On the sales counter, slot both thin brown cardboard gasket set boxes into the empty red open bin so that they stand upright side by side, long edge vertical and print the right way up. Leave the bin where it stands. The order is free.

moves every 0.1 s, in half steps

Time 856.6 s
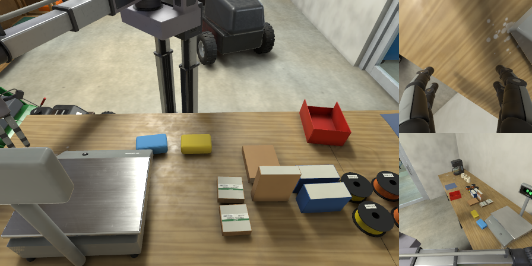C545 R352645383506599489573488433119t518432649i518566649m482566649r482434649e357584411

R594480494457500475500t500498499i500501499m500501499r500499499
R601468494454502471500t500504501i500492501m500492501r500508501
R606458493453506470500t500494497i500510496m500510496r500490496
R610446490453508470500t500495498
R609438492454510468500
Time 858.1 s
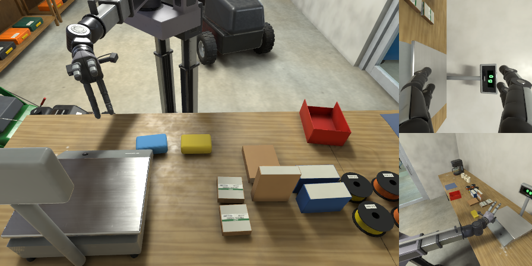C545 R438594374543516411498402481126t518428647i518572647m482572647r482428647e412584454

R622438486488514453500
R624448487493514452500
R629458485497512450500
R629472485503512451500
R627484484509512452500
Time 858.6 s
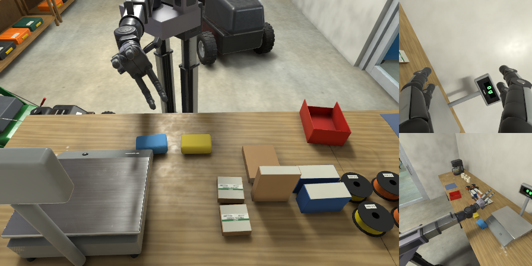C545 R471583370533498406454412486126t518428647i518572647m482572647r482428647e444584453

R631496486514512453500
R629508485518512453500
R626516486522512455500
R629522485522514455500
R626528486522514458500
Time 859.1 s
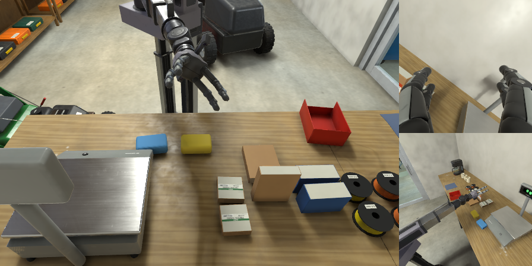C545 R505587367521504402420443480126t518428647i518572647m482572647r482428647e480584451

R626532486524516459500
R625536485524516459500
R629540485526518460500
R624546487527518462500
R622550486530520464500
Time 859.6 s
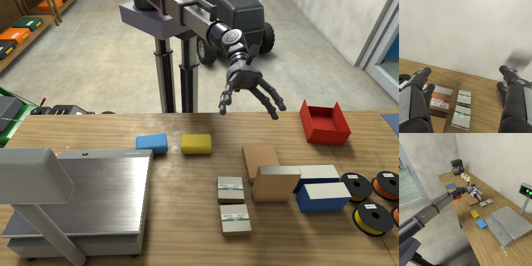C545 R538598363509522403403481486126t518428647i518572647m482572647r482428647e516584445

R608550486527520470500
R593544487524518475500
R570534492519512483500
R544524496513508489500
R522514499
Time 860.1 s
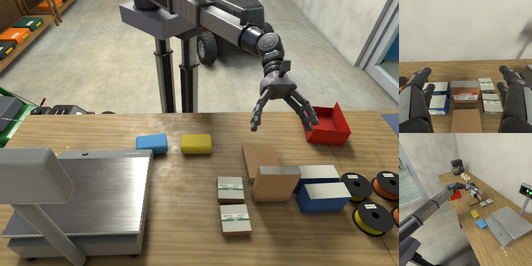C545 R557607361502537407400500497126t518428647i518572647m482572647r482428647e541584439

hold
hold
R498500499500500500500
hold
R501504498
R500514500e500514500
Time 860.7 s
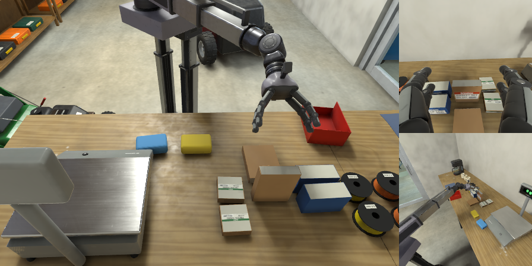C545 R558608361502537407400500497126t518428647i518572647m482572647r482428647e542585438

R500530500e500528500
R500544500e500540500
R500554500e499546497
R500558500e499546497
R500556500e499544497
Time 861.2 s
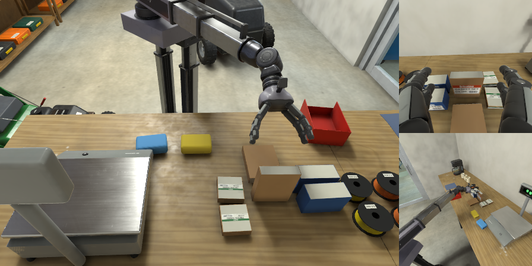C545 R557620361502539408400500497126t518428647i518572647m482572647r482428647e542595438

R500552500e501544498
R500550500e500544500
R500552500e500546500
R502550501e500544500
R500550500e500544500
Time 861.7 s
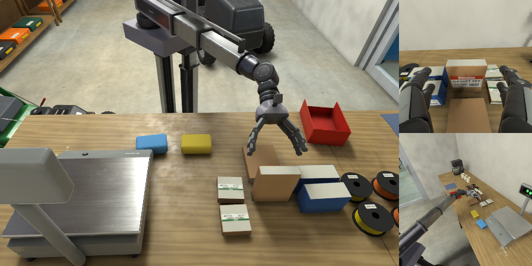C545 R558633361502539408400500497126t518428647i518572647m482572647r482428647e542607438

R500550500e500544500
R500544500e499546502
R500530500e501536503
R500514500
hold
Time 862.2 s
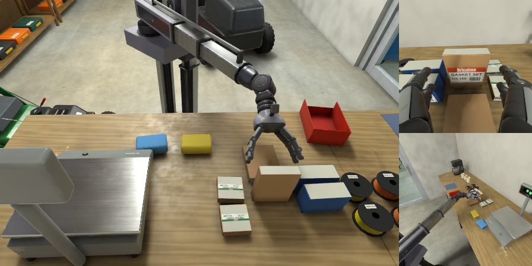C545 R558640361502537407400500497126t518428647i518572647m482572647r482428647e542617438

hold
R498500487
R497500473
R497500457
R496498447
